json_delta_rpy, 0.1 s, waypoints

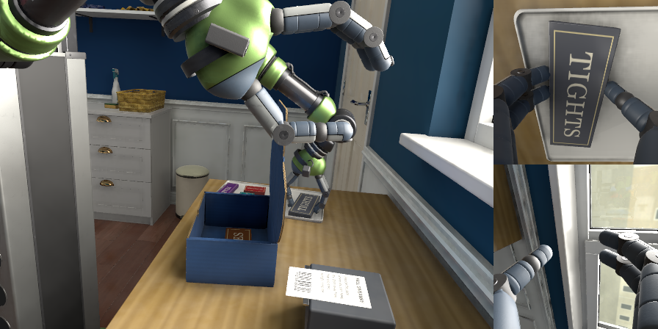R 614 -250 358, 89 34 -31, 29 12 95, 50, tips 0 -34 146, 12 32 147, -12 32 147. L 472 335 20, 1 0 -100, -100 -4 -1, 55, tips 0 38 145, 12 -34 146, -12 -34 146. Base. Camera 646 -591 378, -34 90 -27, 93 37 6

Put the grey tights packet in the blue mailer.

{"right": {"position": {"x": 0.4, "y": 0.5, "z": 0.0}, "rotation": {"roll": -0.1, "pitch": 0.4, "yaw": 0.1}, "grip": 0.40, "thumb": {"thumb_x": 0.0, "thumb_y": -0.2, "thumb_z": 0.3}, "index": {"index_x": 0.0, "index_y": 0.3, "index_z": 0.0}, "middle": {"middle_x": 0.0, "middle_y": 0.3, "middle_z": 0.1}}, "left": {"position": {"x": -5.5, "y": 0.4, "z": 25.0}, "rotation": {"roll": -0.2, "pitch": -0.1, "yaw": 0.0}, "grip": 0.32, "thumb": {"thumb_x": 0.0, "thumb_y": -11.5, "thumb_z": -0.9}, "index": {"index_x": 0.0, "index_y": 8.6, "index_z": -1.0}, "middle": {"middle_x": 0.0, "middle_y": 8.6, "middle_z": -1.0}}, "base": {"forward": 0.6, "left": -0.4, "turn_left": 0.0}}
